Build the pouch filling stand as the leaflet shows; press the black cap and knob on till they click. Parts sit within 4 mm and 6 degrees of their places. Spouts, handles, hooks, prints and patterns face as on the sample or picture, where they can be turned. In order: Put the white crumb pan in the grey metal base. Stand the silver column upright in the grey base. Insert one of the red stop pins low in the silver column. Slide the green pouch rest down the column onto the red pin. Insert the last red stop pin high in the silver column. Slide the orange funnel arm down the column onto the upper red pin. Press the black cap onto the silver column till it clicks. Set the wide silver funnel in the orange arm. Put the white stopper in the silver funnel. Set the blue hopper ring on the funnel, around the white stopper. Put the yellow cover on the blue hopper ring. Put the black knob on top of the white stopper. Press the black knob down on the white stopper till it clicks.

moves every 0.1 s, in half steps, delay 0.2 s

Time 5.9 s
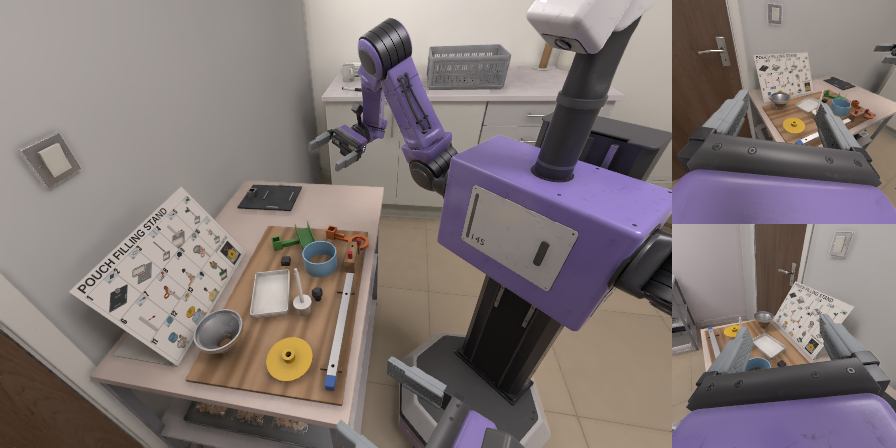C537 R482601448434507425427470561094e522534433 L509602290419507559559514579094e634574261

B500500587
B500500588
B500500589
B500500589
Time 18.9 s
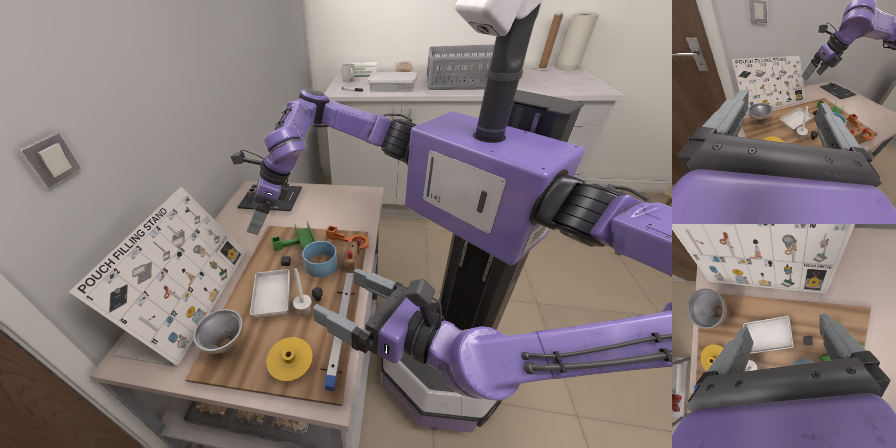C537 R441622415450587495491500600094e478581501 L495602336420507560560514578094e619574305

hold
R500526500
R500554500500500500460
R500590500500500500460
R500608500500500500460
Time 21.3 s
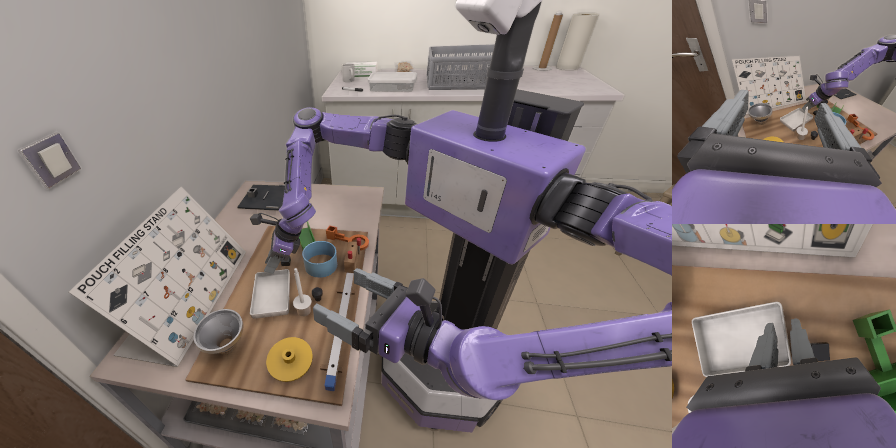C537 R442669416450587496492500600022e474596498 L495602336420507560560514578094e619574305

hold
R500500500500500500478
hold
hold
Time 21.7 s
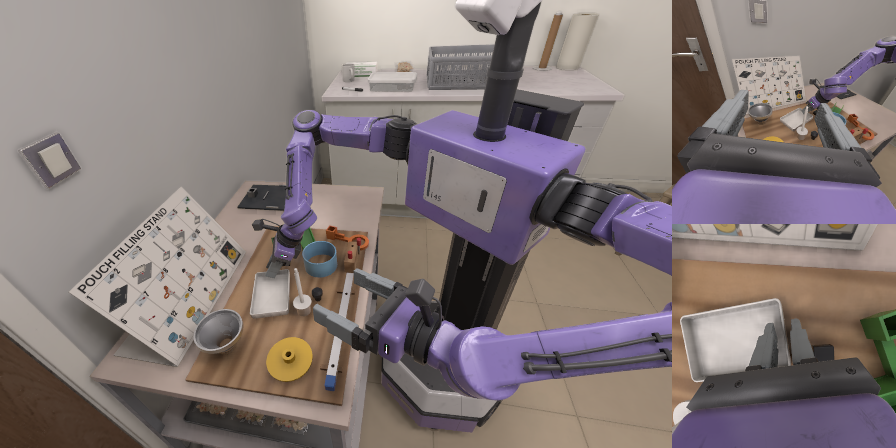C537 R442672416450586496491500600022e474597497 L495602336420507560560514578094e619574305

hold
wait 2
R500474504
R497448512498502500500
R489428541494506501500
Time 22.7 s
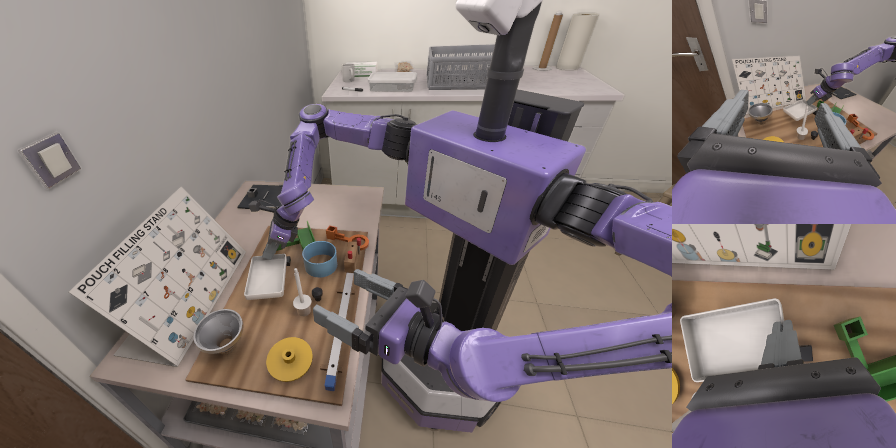C537 R439659427449586493495505600002e482596512 L495602336420507560560514578094e619574305

R476480624492510501500
R481486626494510501500
R481490630496510500500
R483494632498510502500
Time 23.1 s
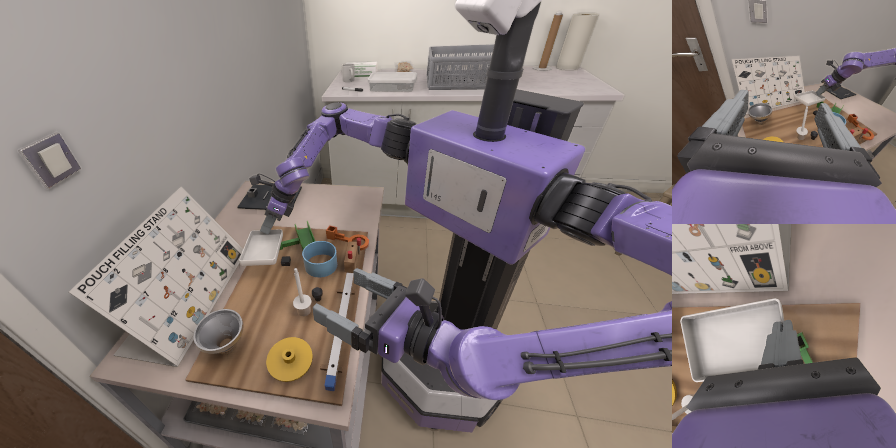C537 R435655447448585491500511599002e495601527 L495602336420507560560514578094e619574305

R485496632500510500500
R487498632500508500500
R489500631502508500500
R491504633504508500500
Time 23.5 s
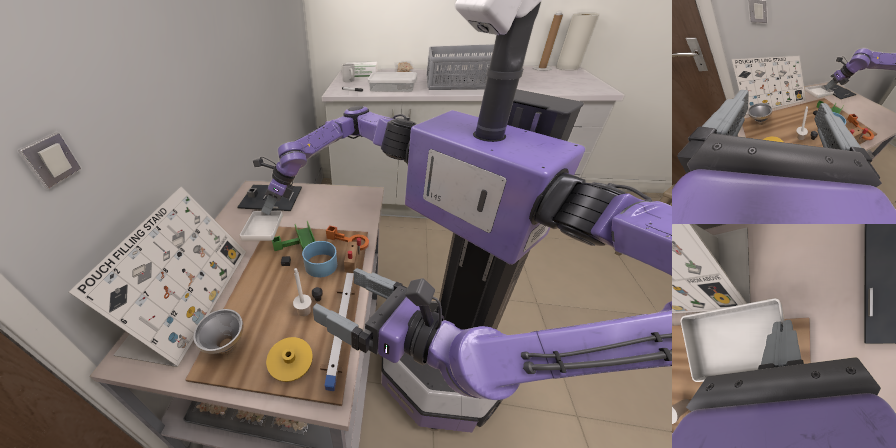C537 R432654474448585493506513599002e518609539 L495602336420507560560514578094e619574305

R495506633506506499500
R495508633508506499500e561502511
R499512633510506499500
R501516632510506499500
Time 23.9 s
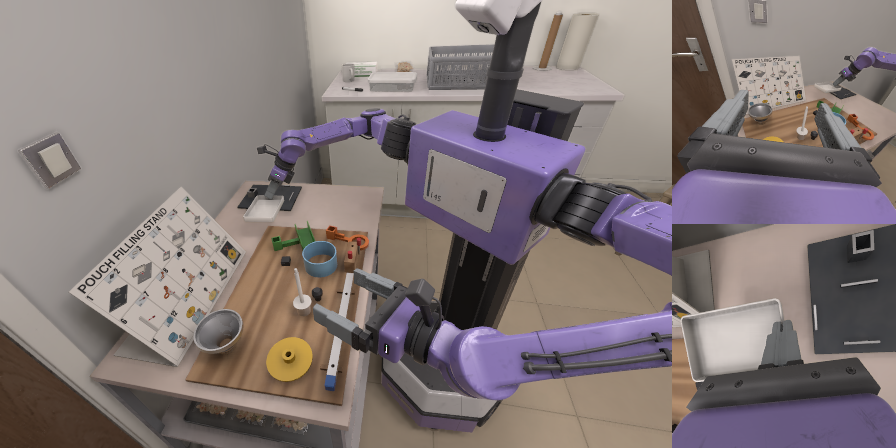C537 R431654495448585496510510599002e529612541 L495602336420507560560514578094e619574305

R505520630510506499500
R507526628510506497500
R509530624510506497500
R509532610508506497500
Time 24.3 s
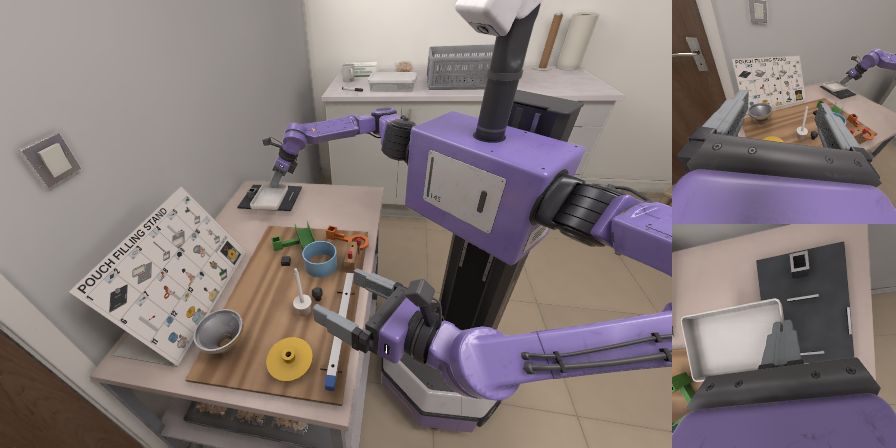C537 R432658519448586503513504599002e539612543 L495602336420507560560514578094e619574305

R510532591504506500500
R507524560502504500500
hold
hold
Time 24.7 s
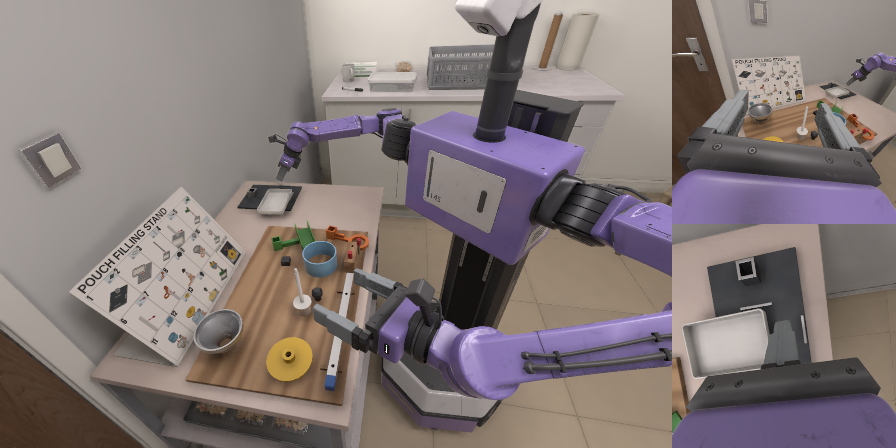C537 R433663538450586508517500599000e544613542 L495602336420507560560514578094e619574305

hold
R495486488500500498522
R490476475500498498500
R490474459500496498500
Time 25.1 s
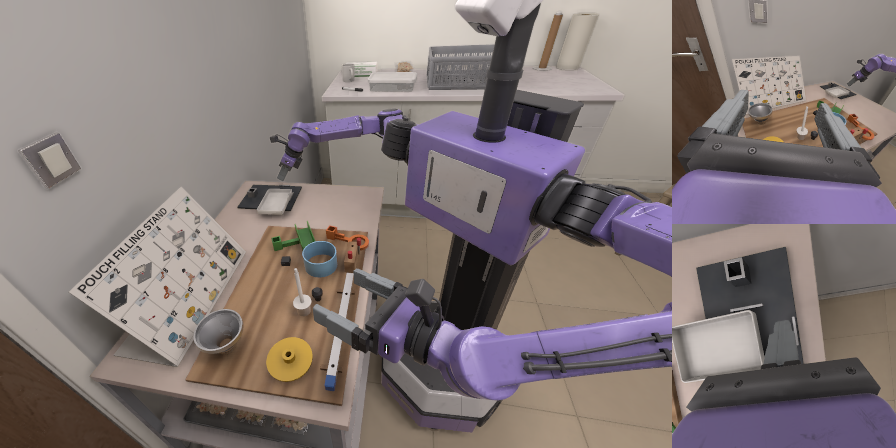C537 R433664539450586509517500599000e545613542 L495602336420507560560514578094e619574305

R496484452
R502494454500496500500
R503502466
R502504480
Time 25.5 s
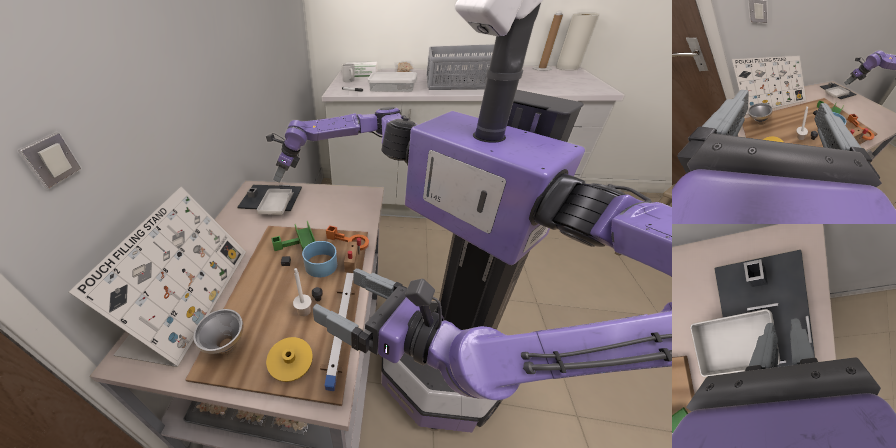C537 R432660532451587508515500599022e542612543 L495602336420507560560514578094e619574305

hold
hold
hold
hold
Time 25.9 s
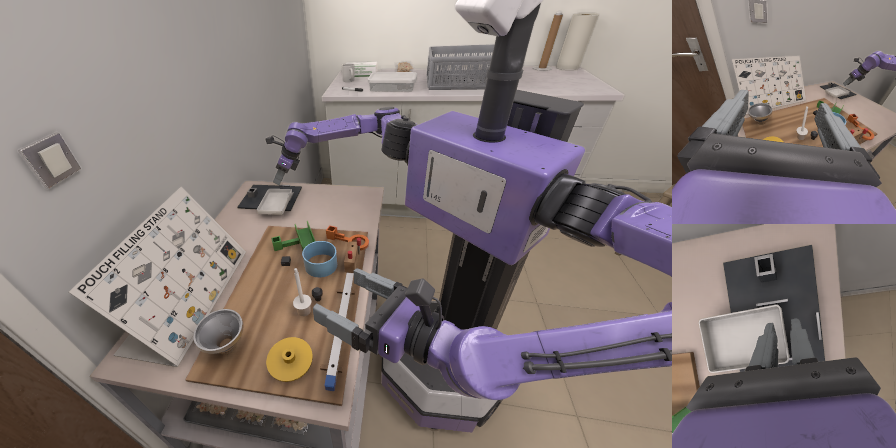C537 R433661529451587507514500599022e542612543 L495602336420507560560514578094e619574305

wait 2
R500522496
R499540492500498500500
R499552494
R500546496
R500530498
hold
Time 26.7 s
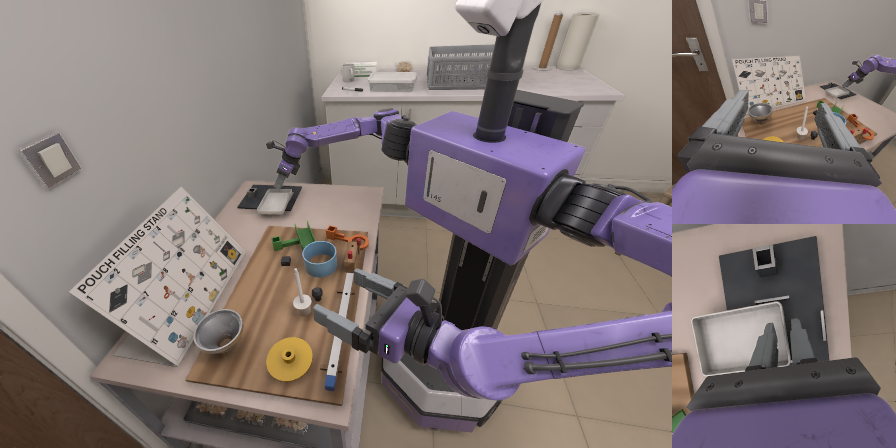C537 R432668528451587507514500599022e541614542 L495602336420507560560514578094e619574305

hold
R500500502500500500478
hold
hold
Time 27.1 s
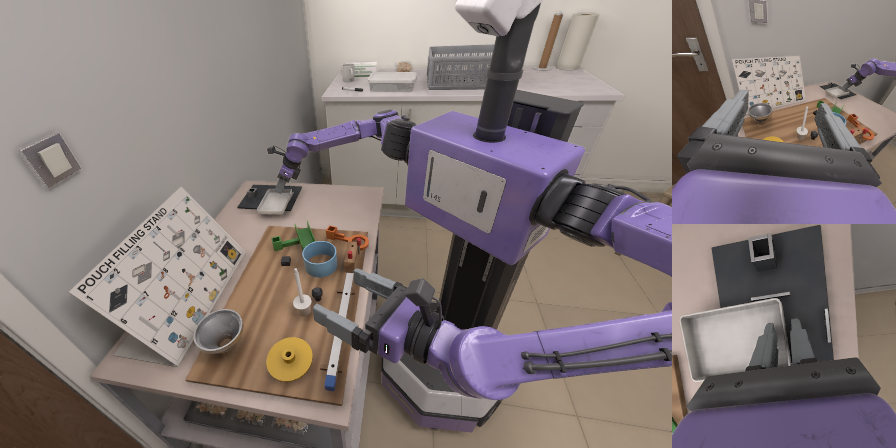C537 R432670528450587507514500599021e541614542 L495602336420507560560514578094e619574305

hold
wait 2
R500482502
R501464508
R497456530500504500500
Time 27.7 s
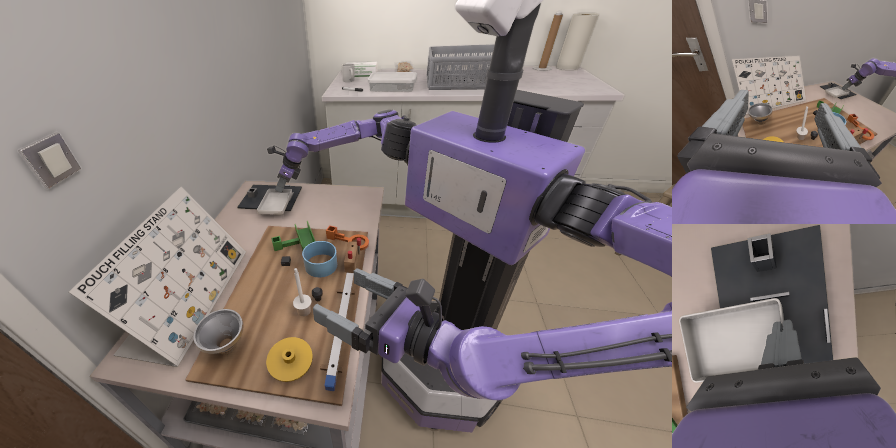C537 R432670528450587507514500599002e541614542 L495602336420507560560514578094e619574305

R495466555498506500500
R500486566500506500500
R507504562500504500500
R512514545
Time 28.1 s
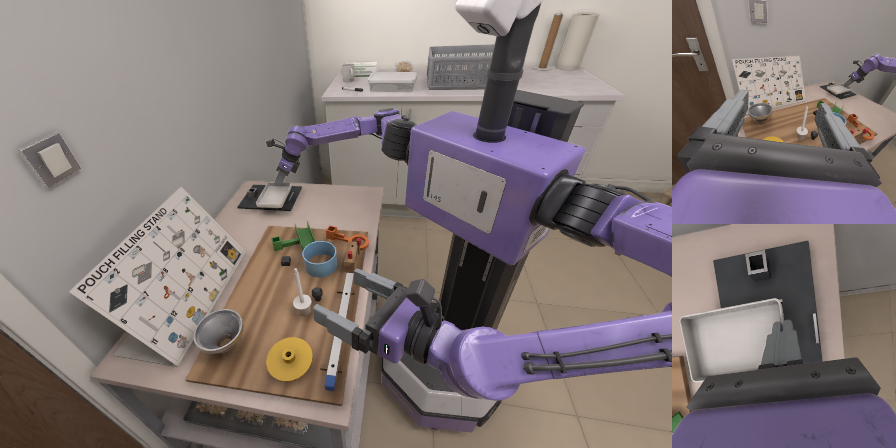C537 R432664535451587507516500599002e542613542 L495602336420507560560514578094e619574305

R511514531500502500500
R507508515
hold
hold
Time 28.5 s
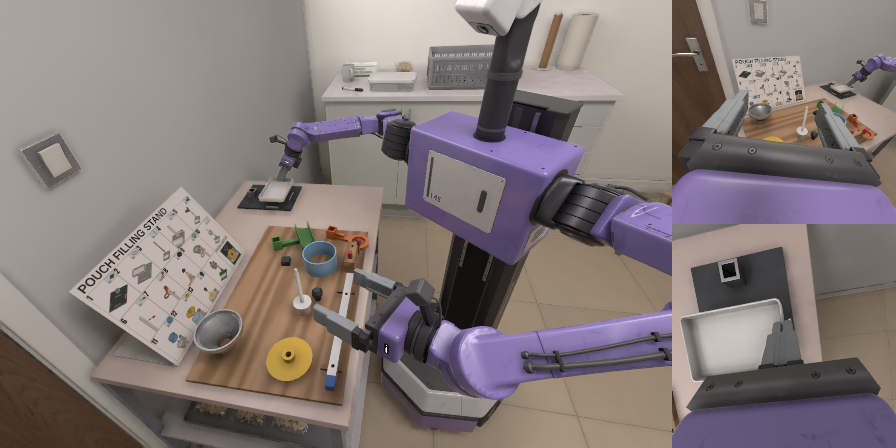C537 R433666542451587508517500599002e544614542 L495602336420507560560514578094e619574305

R500500500
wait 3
R500512496
R499524494500500502500
R500532496
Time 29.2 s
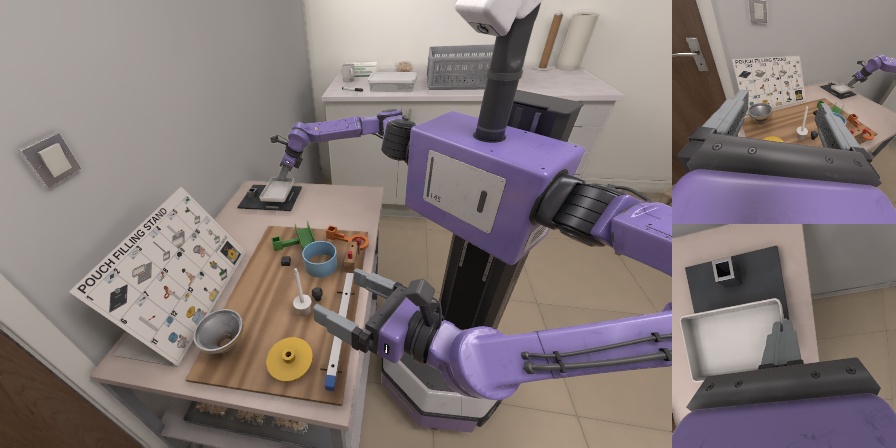C537 R434666543451587509517500598002e544614542 L495602336420507560560514578094e619574305

R500530498
hold
R500508498
hold
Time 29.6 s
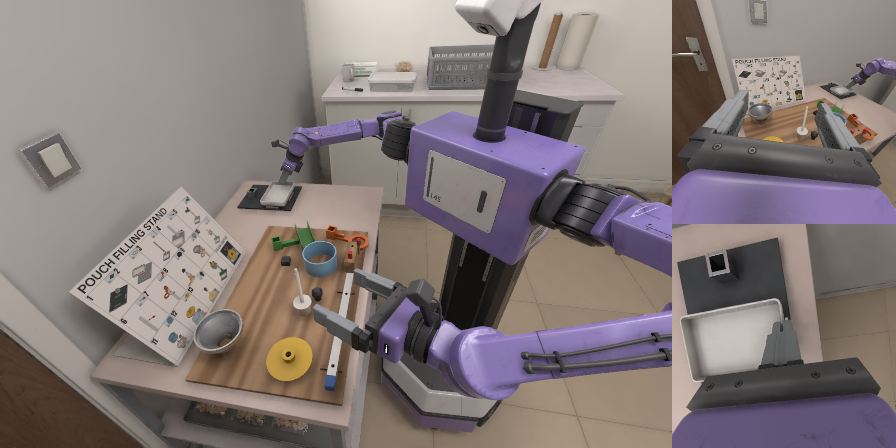C537 R434672542450586509517500598002e544616542 L494602336420507560560514578094e619574305

R500502500
hold
hold
R500502502500500500512
hold
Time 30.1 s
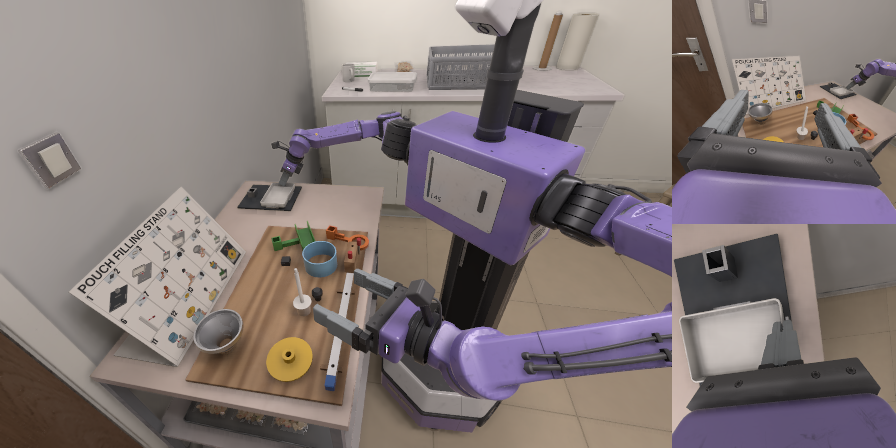C537 R434672542451587509517500598002e544616542 L495602336420507560560514578094e619574305

hold
hold
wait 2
R506476497
R509452493
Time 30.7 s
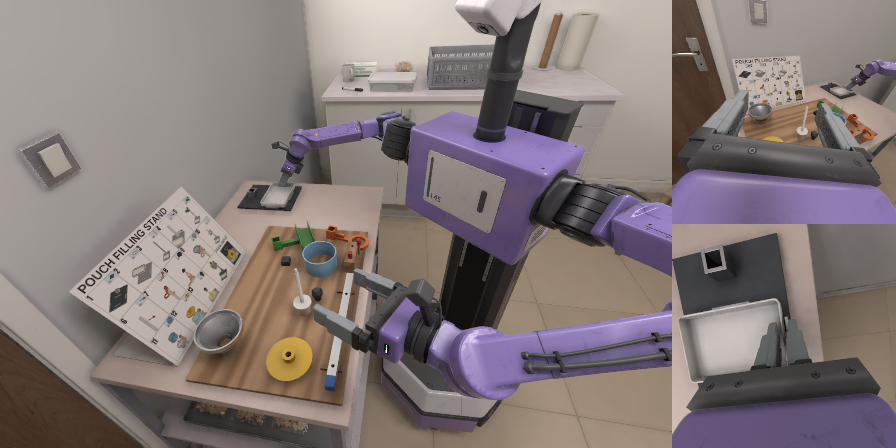C537 R434672542451587509517500598014e544616542 L495602336420507560560514578094e619574305

R512438471500490498500
R512442447501478494500
R507454421503464490500
R504466409503458488500
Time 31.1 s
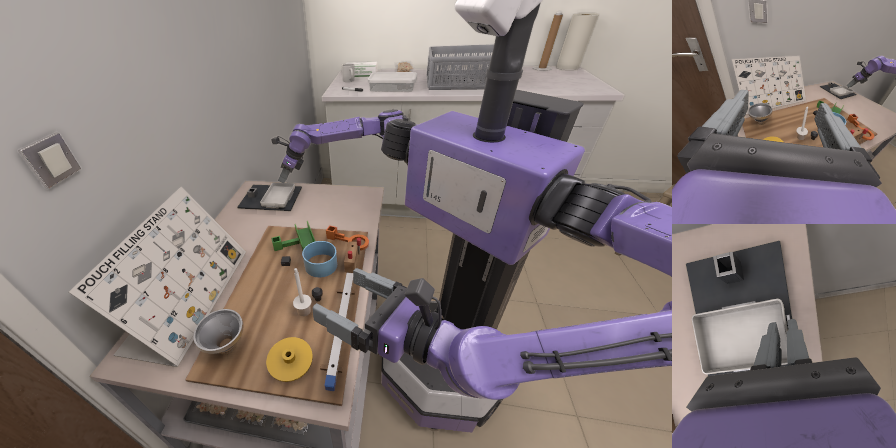C537 R435666541451587508516500599014e546614542 L494602336420507560560514578094e619574305

R504476403503454490500
R504480405501454492500
R506484405501454494500
R506484407499454494500
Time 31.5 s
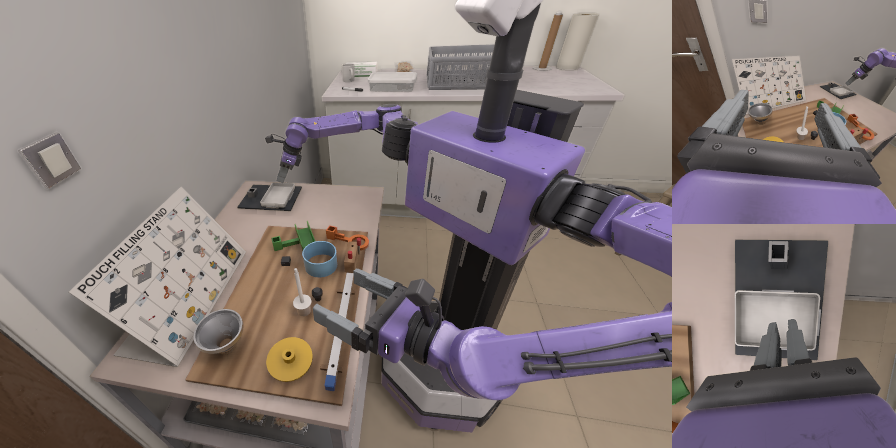C537 R436658526455590499492498600014e543609543 L494602336420507560560514578094e619574305

R508486407500452496500
R508486409500452498526
R508488411500454500500
R511488413500454500500
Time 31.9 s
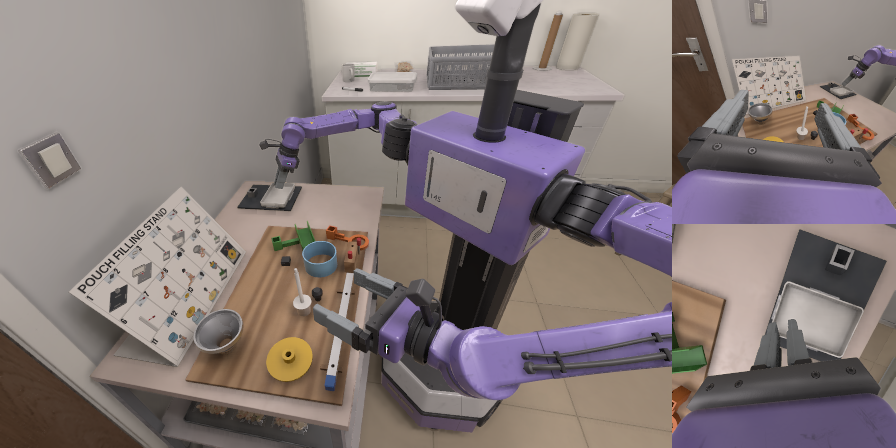C537 R437655506462591485460498592014e537607543 L495602336420507560560514578094e619574305

R513488415500454502500
R513488415500452504500
R515490416498454504500e472492496
R515492418499454506500
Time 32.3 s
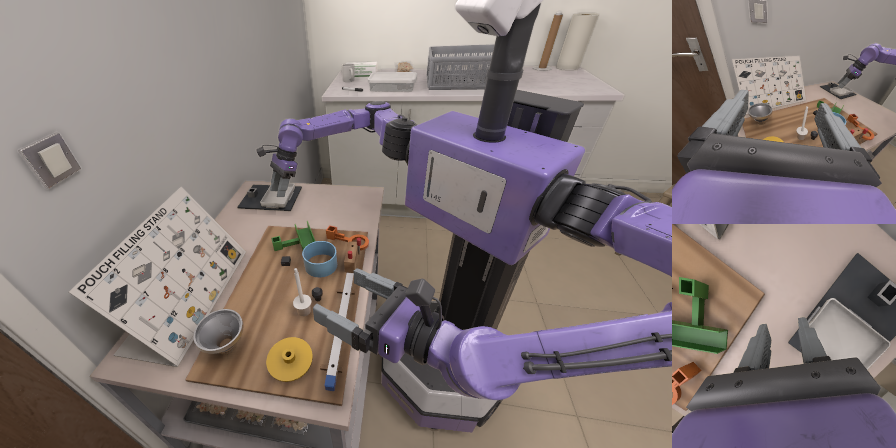C537 R439653493466591477438497578040e533606543 L495602336420507560560514578094e619574305

R517492420499454506500
R517492420499454508500
R517492422497454510500
R517492422497454510500
